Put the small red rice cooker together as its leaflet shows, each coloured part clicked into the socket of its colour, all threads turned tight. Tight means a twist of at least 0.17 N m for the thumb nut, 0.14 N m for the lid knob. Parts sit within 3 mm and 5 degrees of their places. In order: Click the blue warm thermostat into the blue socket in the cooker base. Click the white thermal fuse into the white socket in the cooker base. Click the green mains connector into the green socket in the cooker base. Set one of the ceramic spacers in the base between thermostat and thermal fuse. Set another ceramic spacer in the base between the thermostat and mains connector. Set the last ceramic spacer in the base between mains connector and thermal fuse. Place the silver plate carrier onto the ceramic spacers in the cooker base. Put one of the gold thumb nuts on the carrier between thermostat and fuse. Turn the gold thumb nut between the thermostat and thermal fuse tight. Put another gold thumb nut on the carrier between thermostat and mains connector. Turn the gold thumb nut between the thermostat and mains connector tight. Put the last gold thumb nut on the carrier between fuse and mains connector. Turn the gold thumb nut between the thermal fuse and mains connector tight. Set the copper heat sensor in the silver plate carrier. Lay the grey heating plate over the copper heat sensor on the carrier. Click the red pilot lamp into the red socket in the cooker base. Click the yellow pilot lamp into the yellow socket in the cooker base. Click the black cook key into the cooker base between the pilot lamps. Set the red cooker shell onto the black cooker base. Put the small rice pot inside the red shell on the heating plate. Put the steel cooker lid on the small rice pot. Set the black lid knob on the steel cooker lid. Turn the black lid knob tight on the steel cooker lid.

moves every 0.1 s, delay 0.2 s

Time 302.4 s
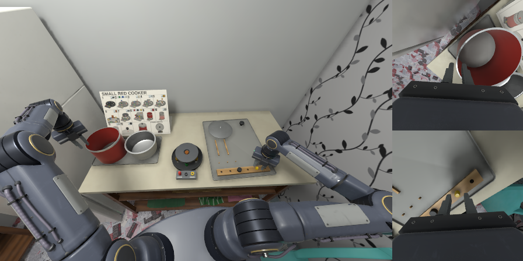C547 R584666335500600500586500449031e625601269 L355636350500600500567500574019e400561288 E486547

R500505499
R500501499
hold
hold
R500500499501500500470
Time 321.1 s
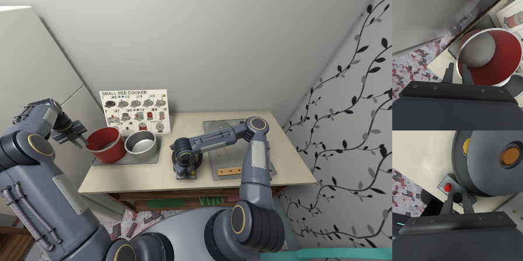C547 R486665325500600500566500575022e562601345 L356636350500600500567500574019e401561288 E486547

R501499499500500500510
hold
hold
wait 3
R500496499 L500502499
R500486499 L499509500
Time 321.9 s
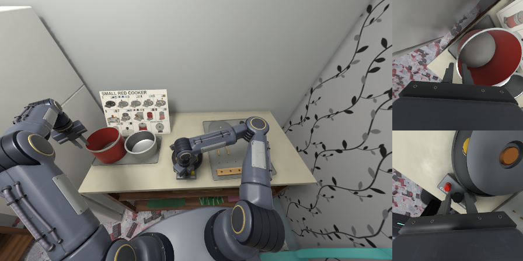C547 R486665325500600500566500575032e562601345 L356636350500600500567500574019e401561288 E486547

R503477504500501500500 L498516500
R510472514500504500500e514486493 L499519500
R517473524500507500500e522490491 L500519499
R523479532500510500500e527492489 L501517499
R527487538500511500500e527497489 L501512499
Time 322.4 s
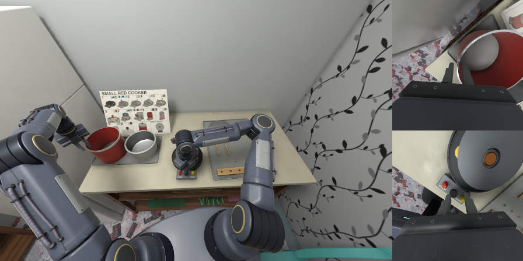C547 R489655330500600500569500572032e565596343 L355643350500600499567500574019e400563289 E486547

R529493542500512500500e527500489 L501506499
R530496543500512500500e522502490
R530498543500512500500e518502491
R530499544500512500500e515501492
R530500545501513500500e512502494
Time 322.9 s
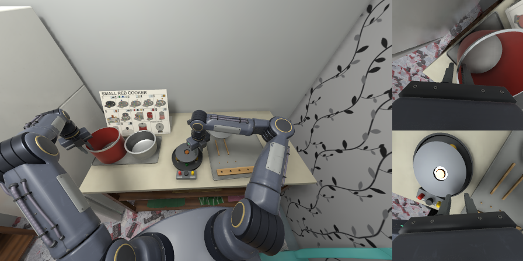C547 R503650351500600500583501556032e579594337 L355648350500600500567500574019e399565290 E486547

R530499544501513500500e508503496
R530499543501512499500e505504498
R530500544501513499500
R530500544500513500500
R528500543500512500500
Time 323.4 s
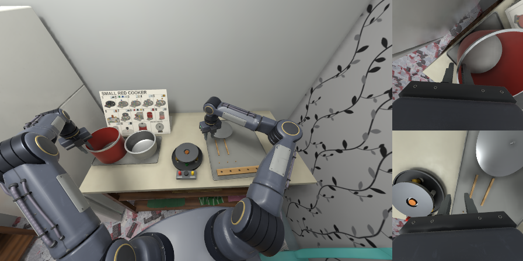C547 R520650376500600500594500534032e586596334 L355648350500600500567500574019e399565290 E486547

R527500541501512500500e491506507
R526501539501511500500e489508508
R526504538501511500500e486508510
R523507535501510499500e484509510
R520511532501509499500
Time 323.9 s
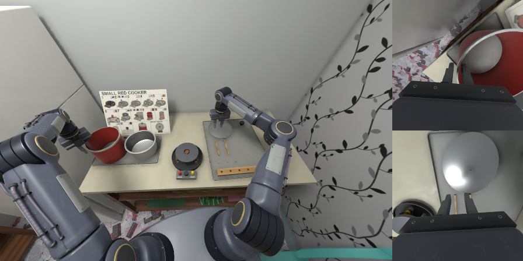C547 R535650399499600499599501512032e583598336 L355648350500600500567500574019e399565290 E486547

R515515524501507500500 L500500499
R509515514501504500500
R503513505
R501508501
R501504500
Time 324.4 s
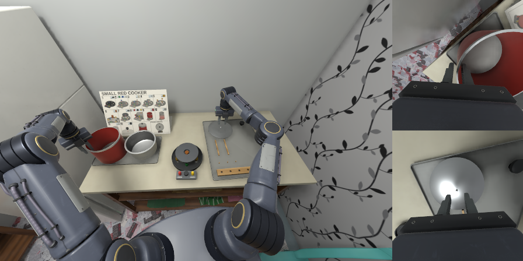C547 R544658412500600500600500499032e576603340 L355648350500600500567500574019e399565290 E486547

R500501499
hold
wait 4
R499498499
hold
hold
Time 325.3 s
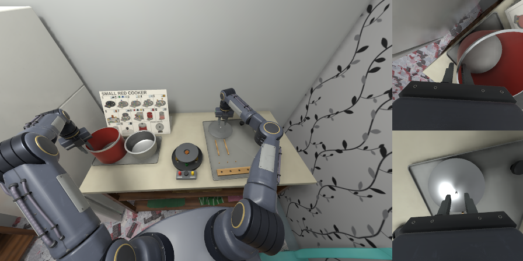C547 R544660413500600500600500499032e576604340 L355648350500600500567500574019e399565290 E486547

hold
L501499499500500500482
hold
hold
L500500499
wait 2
L500497499
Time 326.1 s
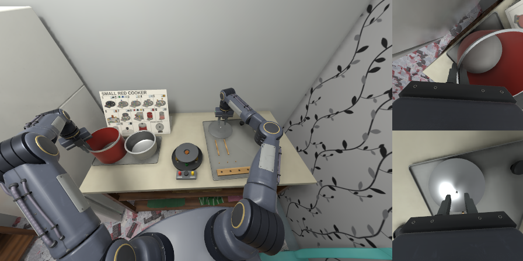C547 R544659413500600500600500499032e575604341 L355648350500600500567500574004e399565290 E486547

L500492499
L500484499
L501475499
L501467499
L502460500
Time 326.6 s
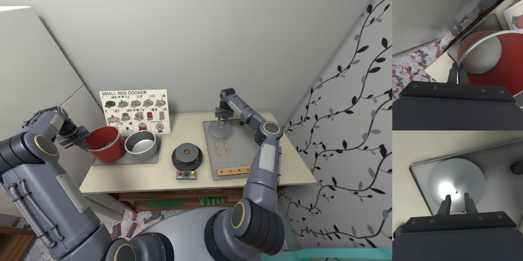C547 R544659413500600500600500499032e576604340 L355644350500600499567501574003e399564290 E486547

L506458500501501499500
L516458500501503499500
L528465500501506500500
L540476501501509500500
L549487501501510499500
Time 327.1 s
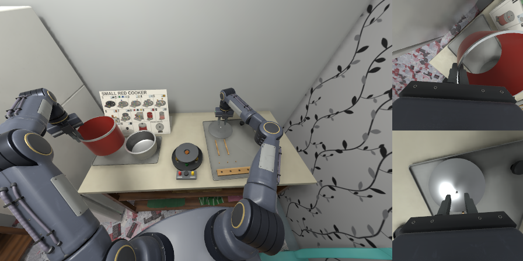C547 R544659413500600500600500499032e576604340 L359624350500600499570501572003e403559286 E486547

L552495501500511499500
L553497501500511499500
L554498501501511499500
L555498501501512499500
L554498501501512499500
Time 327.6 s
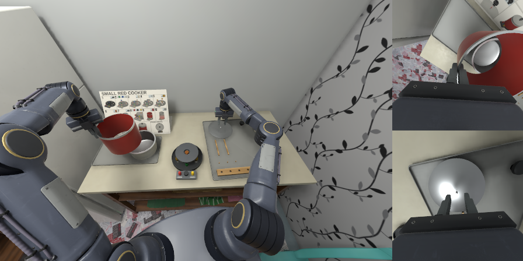C547 R544659413500600500600500499032e575604340 L386619351499600499582501557003e413547280 E486547

L553498501500511498500
L553499501500511498500
L555499501500512499500
L553498501501512499500
L553498501501511499500
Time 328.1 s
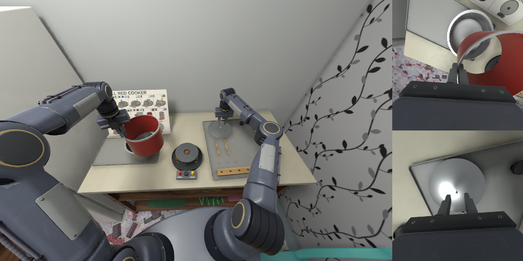C547 R544659413500600500600500499032e575604341 L415619352499600499593501537003e421542276 E486547

L551499501500511499500
L551500501500511498500
L548501501500510498500
L545504501500510499500
L542508501501509499500
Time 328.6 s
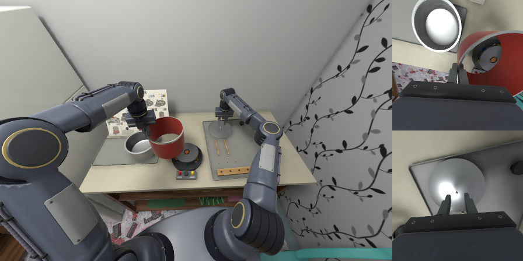C547 R544659413500600500600500499032e575604341 L444619353500600500599500517003e429541278 E486547

L536513500501508499500
R499499498 L527520499500506499500
L517525499500504499500
L507528499
L501527499
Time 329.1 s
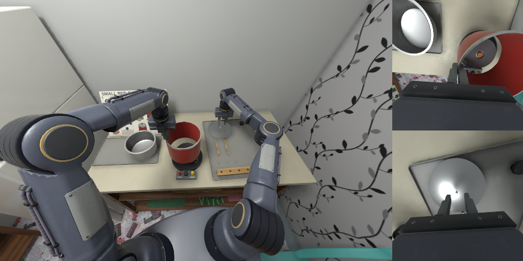C547 R543659413500600500600500499032e575604341 L463628354499600500600501502003e437543284 E486547

L499524499
L499517499
L499508498
hold
hold
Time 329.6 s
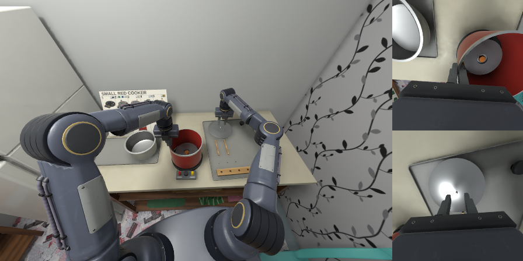C547 R543659412500600500600500499032e575604340 L464640354499600500600501501003e439546288 E486547

hold
L500498499500500498500
hold
hold
L500498499
hold
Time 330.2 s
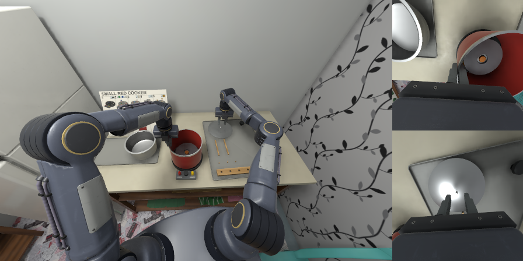C547 R543659413500600500600500499032e575604340 L464641354500600500600500501003e438546289 E486547

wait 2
L500501499
L501503499499500499500
L501504499
L501504500
L500505499
L499504498
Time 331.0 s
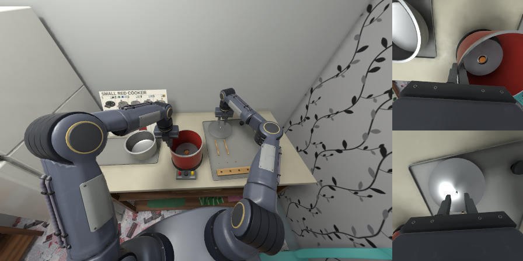C547 R543659413500600500600500499032e575604340 L464642354500600499600500501003e439547290 E486547

L499504498
L500503499
hold
hold
hold
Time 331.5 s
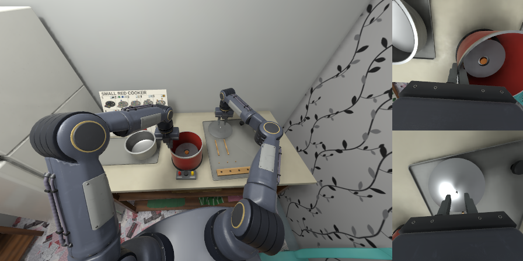C547 R543659412500600500600500499032e575604340 L464645354500600499600500501003e439548291 E486547

L499499499
hold
L498500499
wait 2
L499500498500500501515
hold
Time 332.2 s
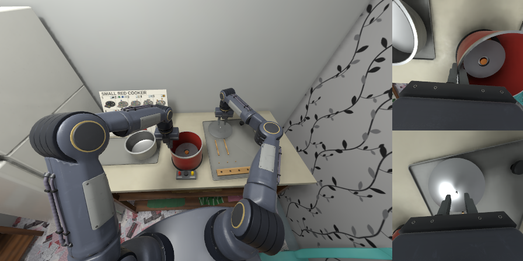C547 R543659413500600500600500499032e575604341 L464645355501600499600499501003e439548291 E486547

hold
L499500499
hold
L499493499
L499485499
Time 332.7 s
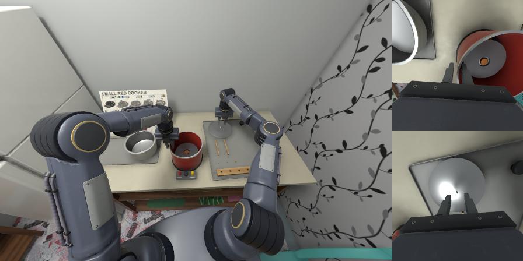C547 R543659413500600500600500499032e575604341 L464645354500600499600500501018e439548291 E486547

L499474499
L498466499
L486470501500498500500
L470482503500497500500
L458492505500497500500
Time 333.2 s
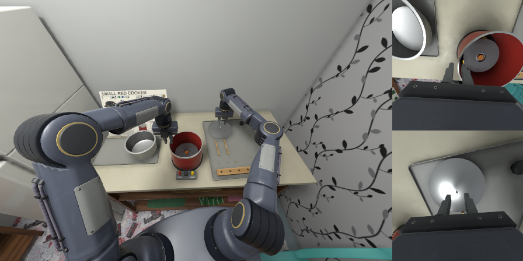C547 R543659413500600500600500499032e575604341 L463633355500600499600500501018e438545287 E486547

L454499506500496500500
L453503506500496500500
R500499499 L452505506500496500500
L451506506500496500500
L452507506500496500500
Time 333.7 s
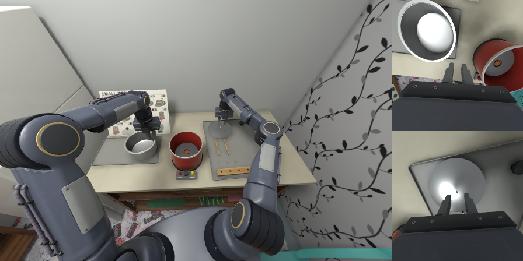C547 R543659413500600500600500499032e575604341 L440632358500600499600500508018e429545286 E486547

L452508506501496500500
L454508506501496500500
L457508505500497500500
L459510505500497500500
L463512505501497501500
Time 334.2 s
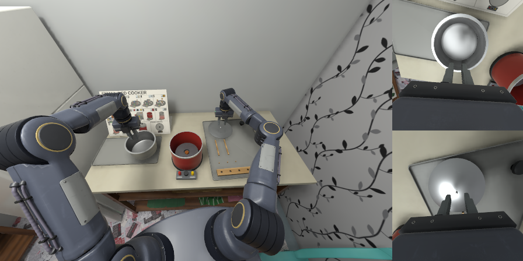C547 R544659413500600500600500499032e575604341 L414636362501600499599500516018e420550288 E486547

L468514504501497501500
L478515502500498500500
L489514500500499500500
L496510500
L499505499
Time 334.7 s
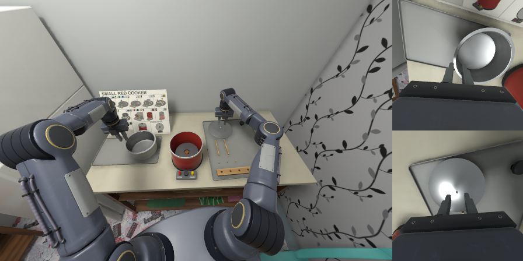C547 R544659413500600500600500499032e575604340 L398643365501600499598500520018e414557293 E486547

hold
L500500499
hold
hold
L500499499
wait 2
L500498499
hold
L501499499
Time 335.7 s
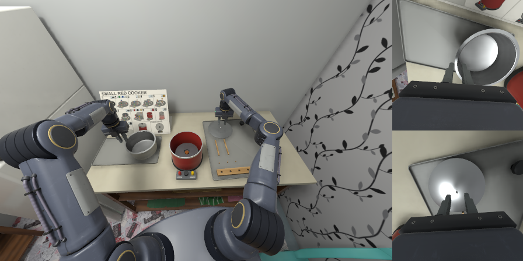C547 R544659413500600500600500499032e575604340 L397646365500600500598500520018e413558294 E486547

hold
hold
L498507499500500500505
L498515500
L498518499
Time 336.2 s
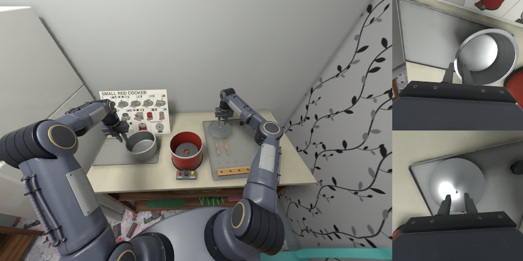C547 R544659413500600500600500499032e575604340 L397646365500600500598500520018e413558294 E486547

L499515499
L500510498
hold
hold
hold
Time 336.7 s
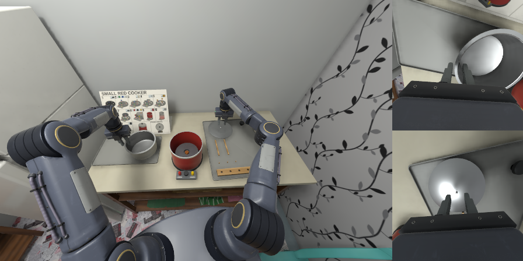C547 R544659413500600500600500499032e575604340 L397654365500600499598500520023e412561296 E486547

hold
hold
L500499499500500500477
hold
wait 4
L500496499
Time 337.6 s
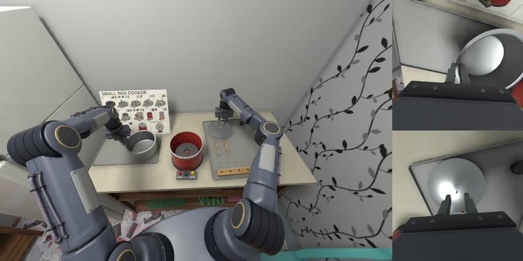C547 R544659413500600500600500499032e575604340 L397653365500600499598500520010e412561296 E486547

L500491499
L500483499
L500476499
L502469499
L504461499
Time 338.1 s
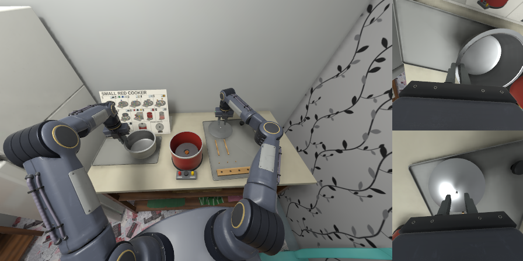C547 R544659413500600500600500499032e575604340 L397649365500600499598501520009e413560295 E486547

L507457498
L510456497500501499500
L515459497
L520458497501502500500
L526462495501502500500
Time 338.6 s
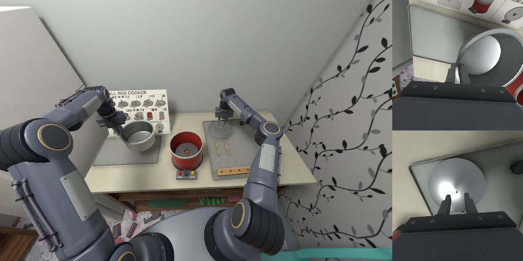C547 R544659413500600500600500499032e575604340 L400628365500600499598500519009e415553290 E486547

L533467493500503500500
L540474493500503499500
L545482492500504499500
L549488491500504499500
L551493491500504500500
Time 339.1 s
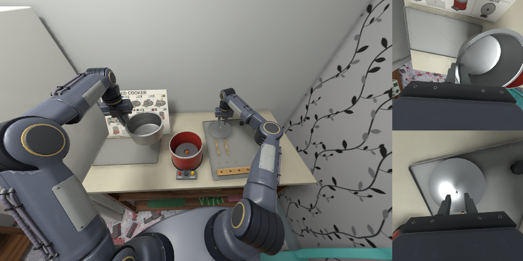C547 R544659413500600500600500499032e575604340 L418610362500600500599500515009e422546284 E486547

L550497491500504500500
L548498491500504499500
L546499491500504499500
L544500492500504499500
L541503493500504499500
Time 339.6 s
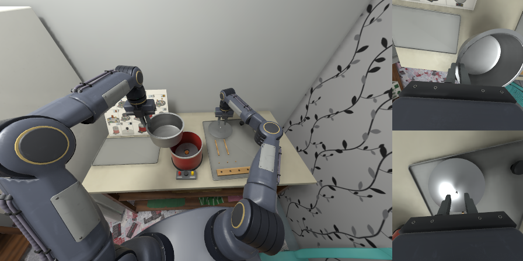C547 R544659413500600500600500499032e575604341 L442608358499600500600501508009e430542281 E486547

L537507493500503499500
L529511493500503499500
L517513496
L506511498
hold
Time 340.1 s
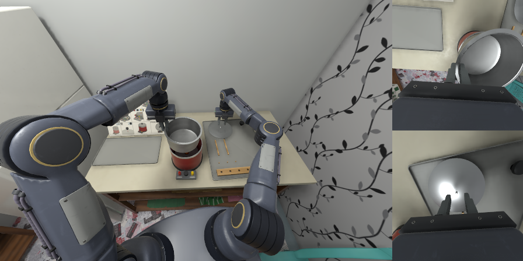C547 R543659413500600500600500499032e575604341 L464612355499600500600501501009e437541281 E486547

L499500498
hold
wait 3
L499499499500500499500
hold
hold
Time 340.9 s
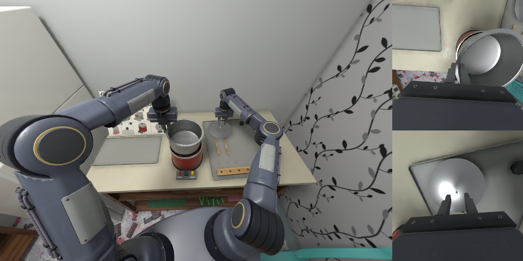C547 R544659413500600500600500499032e575604341 L465614354500600500600500501009e438542282 E486547

hold
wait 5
L500503501500500496500
L500508504500500494500
L499515503500500495500
L500519500
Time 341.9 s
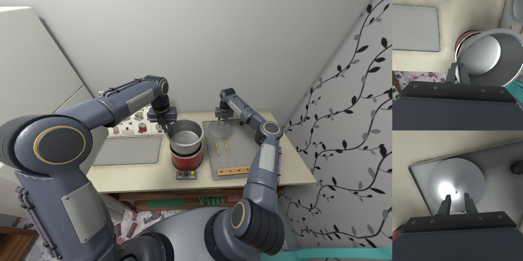C547 R543659413500600500600500499032e575604341 L465616355503600499600497501009e437542283 E486547

L500520498
L499521498
L499521500
L500520500
L500518499
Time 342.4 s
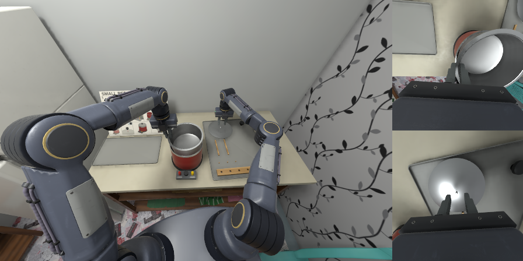C547 R544659413500600500600500499032e575604341 L465627356506600499600494500009e436544285 E486547

L499515499
L499508500
hold
hold
hold
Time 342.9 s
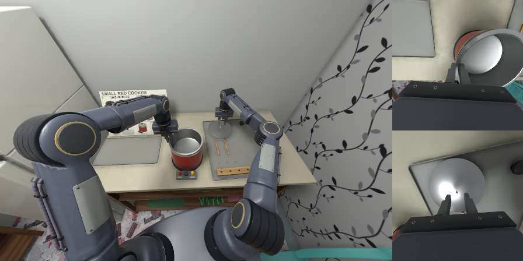C547 R544659413500600500600500499032e575604341 L465635356506600499600494500009e436546288 E486547

L500500500
L500501501
L500503501
L500503501
L500503500
L500502501
L500501501
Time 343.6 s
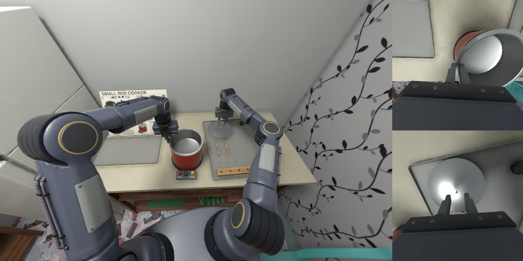C547 R544659413500600500600500499032e575604341 L465636356506600498600494500009e437547289 E486547

L500500501
hold
hold
L500498498
L500497495
L499496493
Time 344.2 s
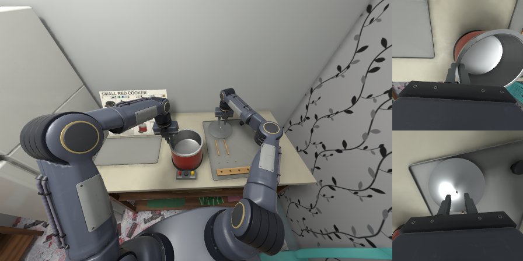C547 R544659413500600500600500499032e575604341 L465637356506600498600494500009e437547290 E486547

L499496494
L500497495
hold
hold
hold
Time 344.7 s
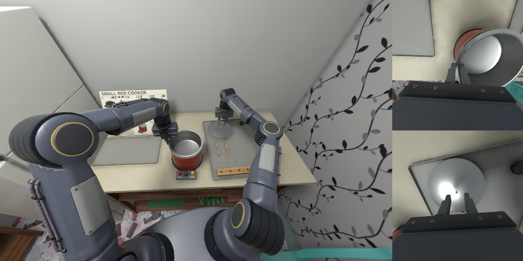C547 R544659413500600500600500499032e575604341 L465636354506600500600494501009e436545287 E486547

L499499499498500500500
L499500500497500501500
L499502500
L500503499
hold
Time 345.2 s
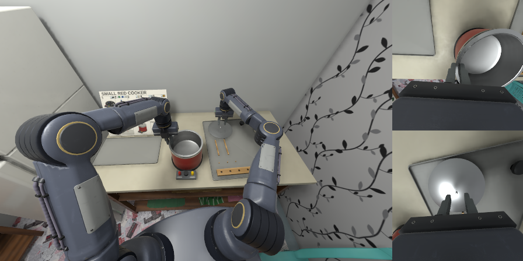C547 R544659413500600500600500499032e575604340 L465637354505600497600495501009e437546288 E486547

hold
hold
R499499499500500500488 L499500498500500501513
hold
hold
hold
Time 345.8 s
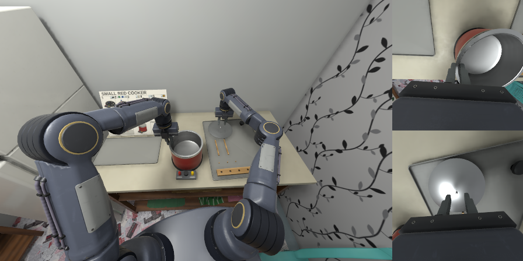C547 R543659413500600500600500499032e575604341 L465637354505600497600495501011e437546289 E486547

hold
hold
R499503498 L499495499
R497510498 L499487499
R497515498 L498477497500499500500
R498516498 L494470494500497500500
